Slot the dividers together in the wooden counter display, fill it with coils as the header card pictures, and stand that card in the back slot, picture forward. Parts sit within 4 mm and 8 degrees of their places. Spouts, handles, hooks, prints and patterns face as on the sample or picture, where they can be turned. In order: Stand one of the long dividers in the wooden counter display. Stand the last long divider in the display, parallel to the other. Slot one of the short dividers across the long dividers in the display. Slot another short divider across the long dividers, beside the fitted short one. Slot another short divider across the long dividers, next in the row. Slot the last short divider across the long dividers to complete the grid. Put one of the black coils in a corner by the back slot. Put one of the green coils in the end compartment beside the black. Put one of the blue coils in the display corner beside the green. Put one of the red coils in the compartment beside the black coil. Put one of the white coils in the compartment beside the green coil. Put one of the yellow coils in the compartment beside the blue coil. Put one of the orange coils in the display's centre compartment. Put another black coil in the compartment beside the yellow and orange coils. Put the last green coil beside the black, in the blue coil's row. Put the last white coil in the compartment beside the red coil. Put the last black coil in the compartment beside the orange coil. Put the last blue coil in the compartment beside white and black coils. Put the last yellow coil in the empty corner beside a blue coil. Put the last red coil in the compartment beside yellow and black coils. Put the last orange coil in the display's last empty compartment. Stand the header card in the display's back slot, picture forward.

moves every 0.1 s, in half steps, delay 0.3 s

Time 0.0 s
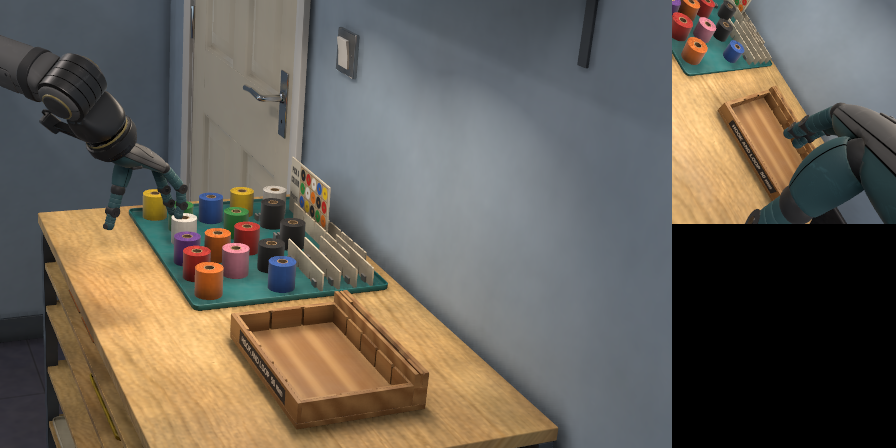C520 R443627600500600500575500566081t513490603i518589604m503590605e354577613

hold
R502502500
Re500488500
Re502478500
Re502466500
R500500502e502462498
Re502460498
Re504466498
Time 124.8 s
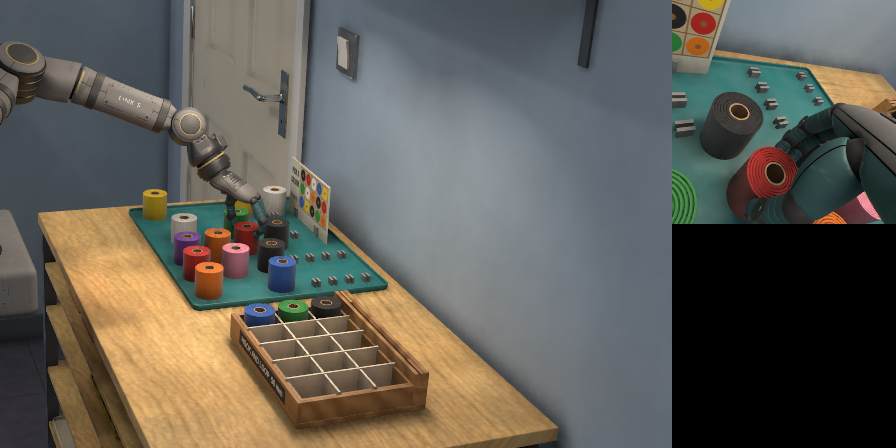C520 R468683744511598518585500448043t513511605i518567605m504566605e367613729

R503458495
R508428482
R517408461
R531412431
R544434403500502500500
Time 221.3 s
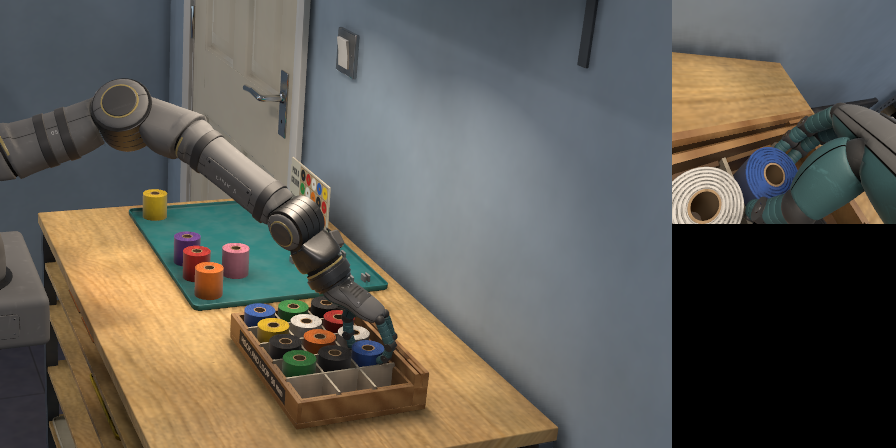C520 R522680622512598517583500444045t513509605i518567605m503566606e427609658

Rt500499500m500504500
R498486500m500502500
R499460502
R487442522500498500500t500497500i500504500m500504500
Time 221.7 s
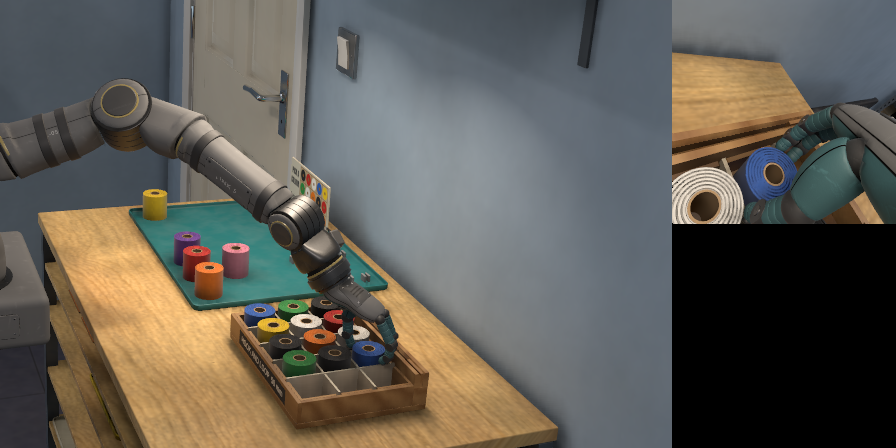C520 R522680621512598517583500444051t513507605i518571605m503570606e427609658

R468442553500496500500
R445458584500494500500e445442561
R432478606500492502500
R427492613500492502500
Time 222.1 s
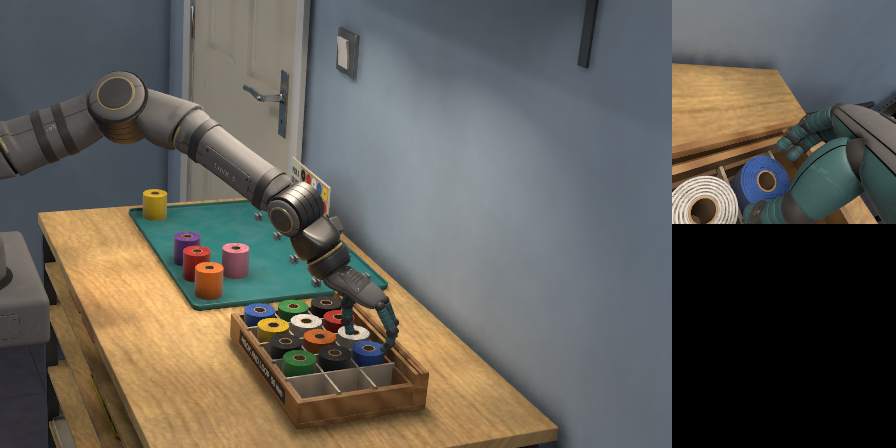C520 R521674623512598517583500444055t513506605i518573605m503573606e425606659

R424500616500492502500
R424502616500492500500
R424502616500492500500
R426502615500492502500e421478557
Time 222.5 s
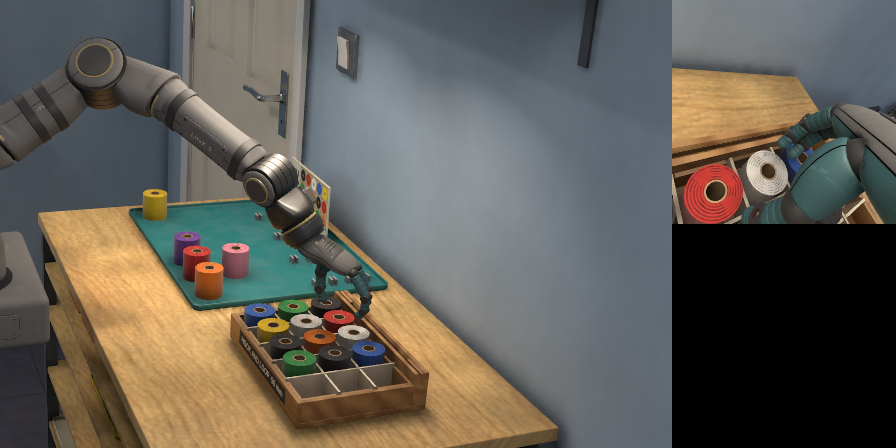C520 R510670641511598518585500448058t513504605i518575605m503575606e415597669

R425500614500492502500e419488557
R426500615500492502500e417494556
R426500615500492500500e415500554
R426502615500490500500e414508550
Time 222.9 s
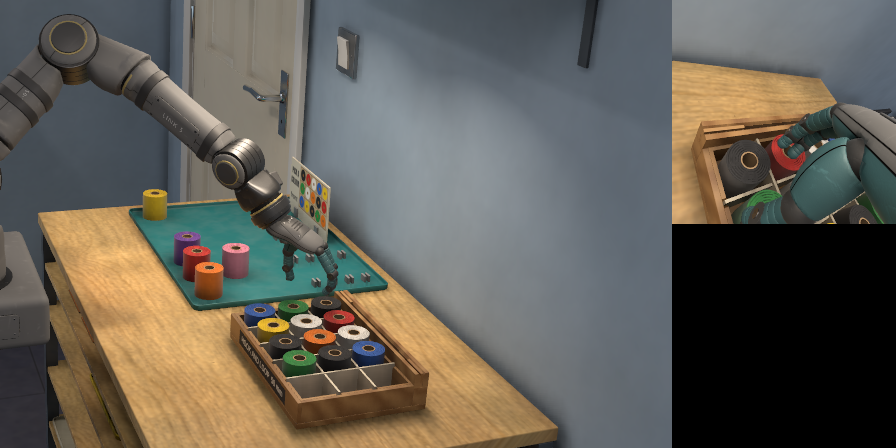C520 R496671663510598518588500452058t513504605i518575605m503575606e399590681

R426502615500490500500
R426502615500492502500
R426500615500492502500
R426502615500492502500
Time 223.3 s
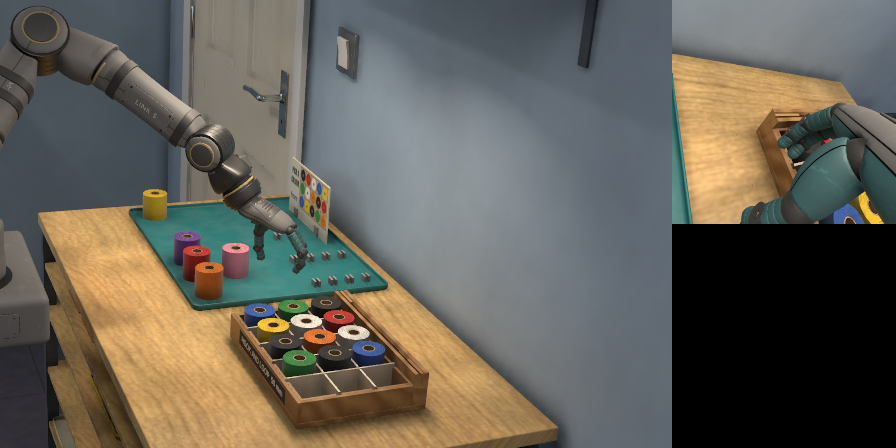C520 R484671680509598519590500456058t513504605i518575605m503575606e388590688

R426502615500492500500
R428500615500492500500
R426500615500492500500e419546522
R425500614500490500500e426546518
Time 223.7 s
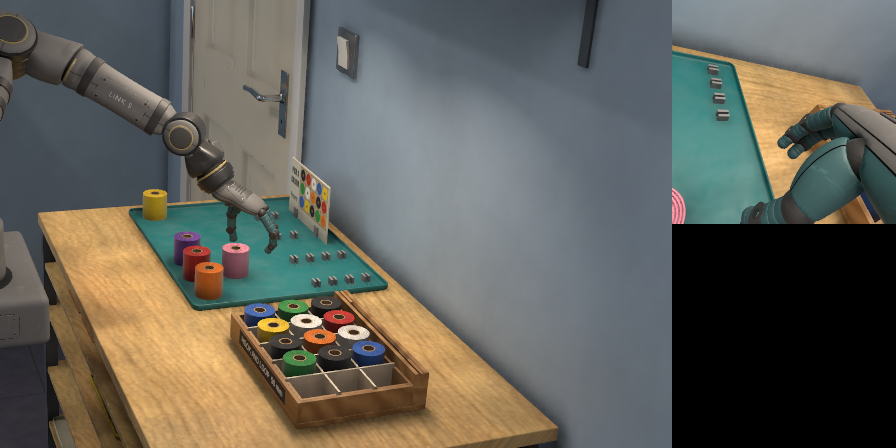C520 R470671702508598519592500461058t513504605i518575605m503575606e369596696

R425502614500490500500
R428502615500492502500
R428502615500492502500
R428500615502492501500
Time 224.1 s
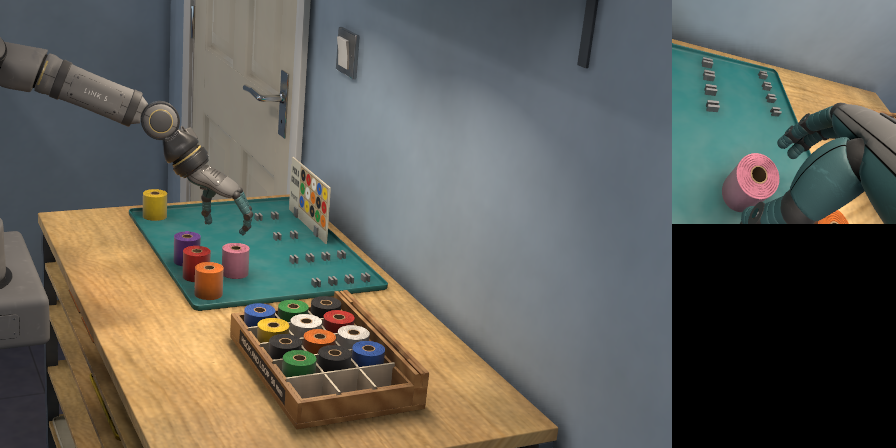C520 R459671719508598519594500465058t513504605i518575605m503575606e359602699

R425500614502490500500
R426500615502490500500e473544507
R426500615500492500500
R426502615500492500500
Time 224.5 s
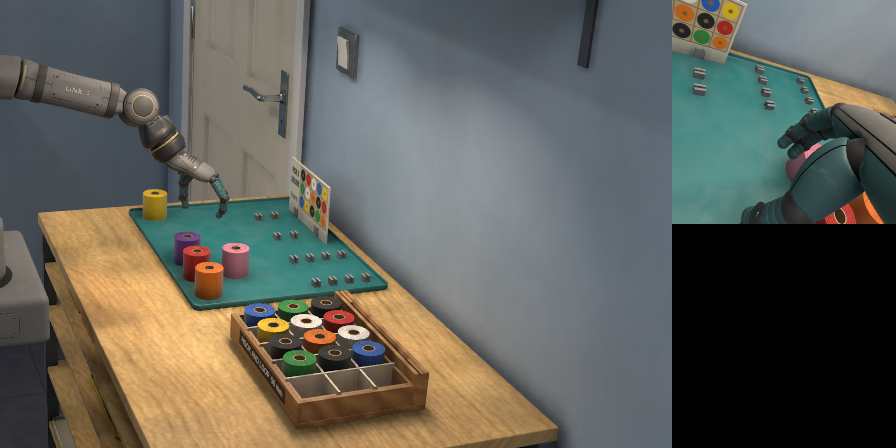C520 R446672739506598520595500470058t513504605i518575605m503575606e350609701

R427502613500492502500
R427500613500492502500
R429500613500492502500
R436508600500492500500
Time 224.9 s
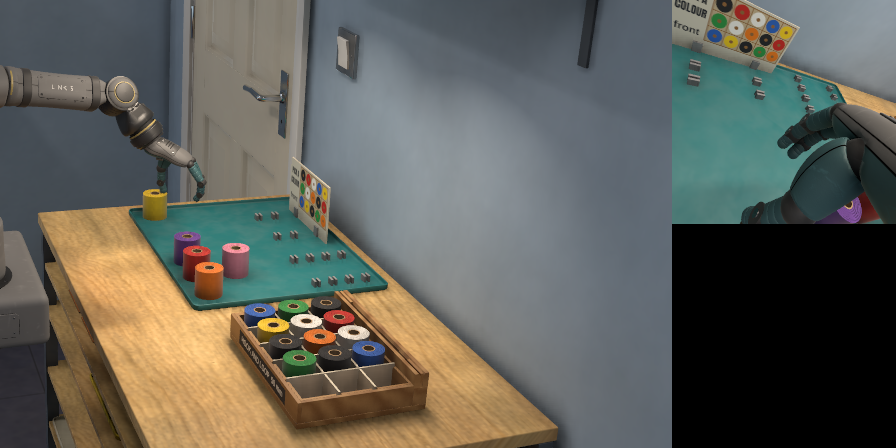C520 R433672759506598520597500474058t513504605i518575605m503575606e346616702

R452522574
R472528544502496500500
R486520520
R496508507502498501500
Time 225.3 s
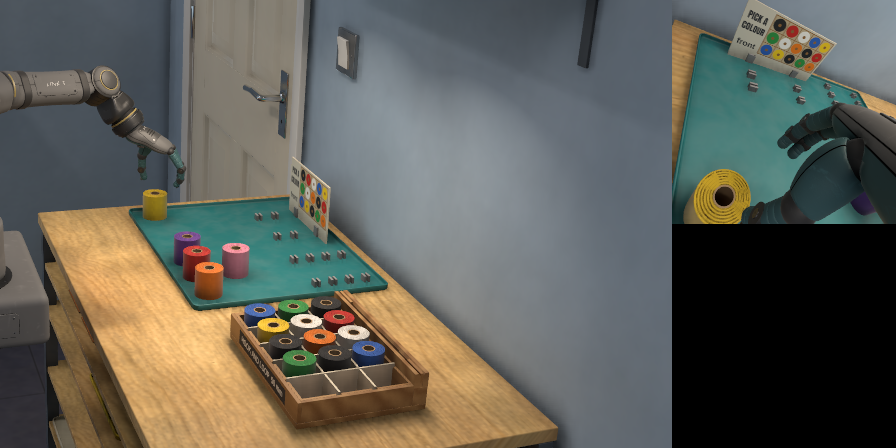C520 R422673777505598520598500478058t513504605i518575605m503575606e350621704

hold
hold
hold
hold
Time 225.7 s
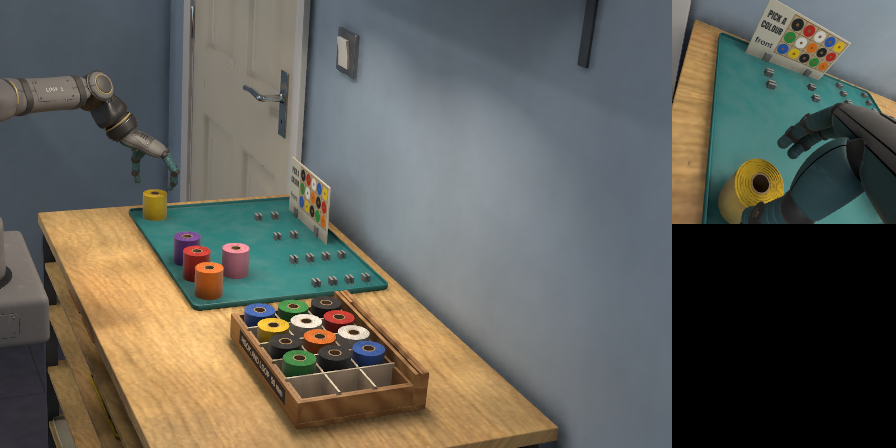C520 R419676781504598520598500480058t513504605i518575605m503575606e353625705

hold
R503498497
hold
R503498497
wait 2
R502512500
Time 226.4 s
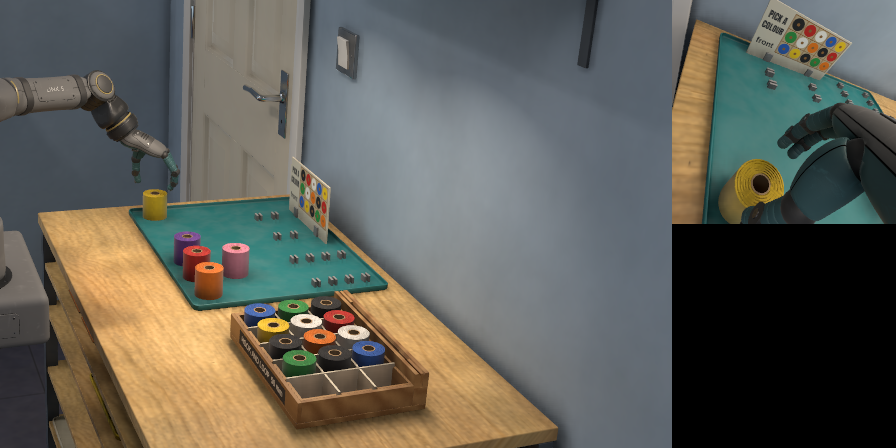C520 R419676781504598521598500480058t513504605i518575605m503575606e353625705

R502526500t500502500i500497500m500497500
R502538500t500504500i500495500m500495500
R501538498t500504500i500495500e501524504
R501526498t500504500i500495500m500495500e501522504
Rt499504500i500495500m500495500
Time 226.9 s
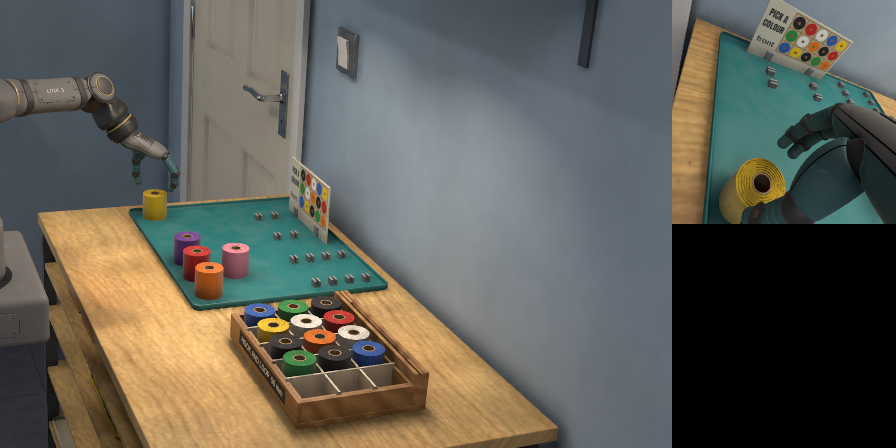C520 R419677781504598521598500480057t513504605i518574605m503574606e353625706

Rt499504500i500495500m500494500
Rt500499500i500498500m500494500
Rm500499500
Rt501507499i500496499m500499499
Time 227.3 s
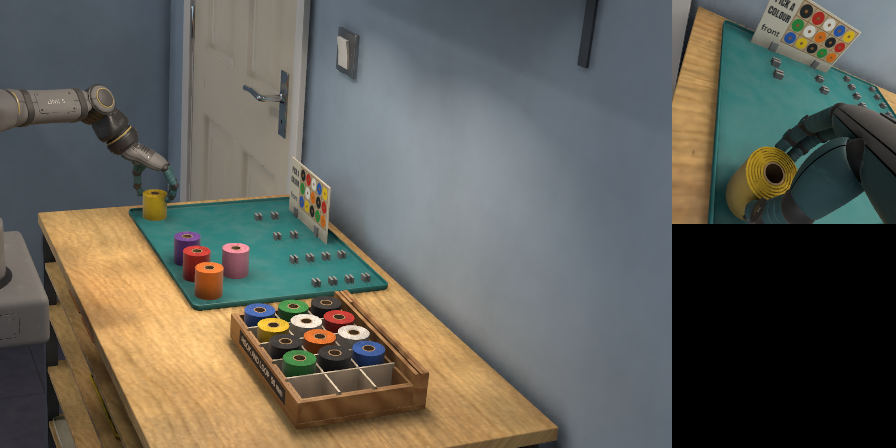C520 R419683781504598521598500480045t513509605i518567605m503567606e353629706

Rt501515499i500492499m500497499
Rt501518498i500490499m500495499
R501484498m500495499
R503456495t500517497i499488498m500493498
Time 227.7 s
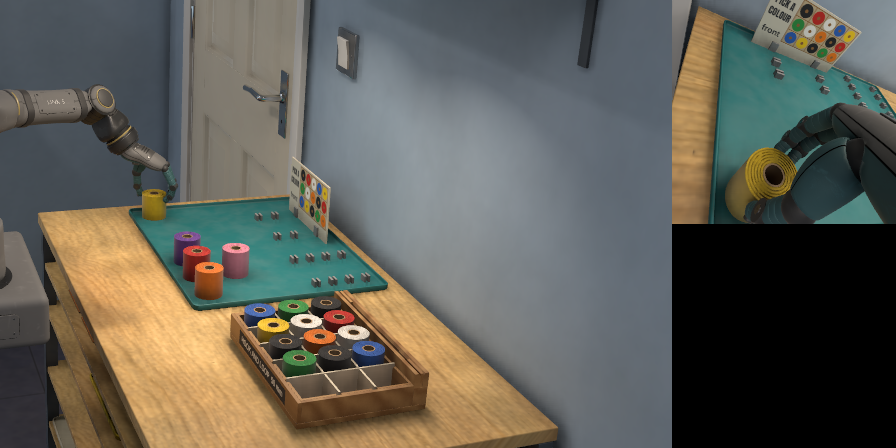C520 R419683781504598520598500480043t513510604i518565605m503565605e353629706

R513430478
R529418451500504500500
R547428422
R564452400500508500500
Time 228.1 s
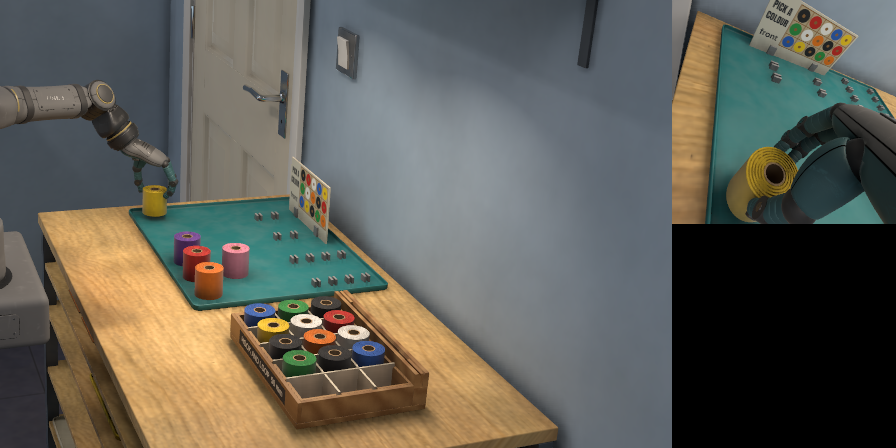C520 R420677780504598521598500480042t513511604i518565605m503565605e352626705

R572476385500508500500e475456482
R577488380498508500500e484464484
R577492378498508500500
R579492377498508500500
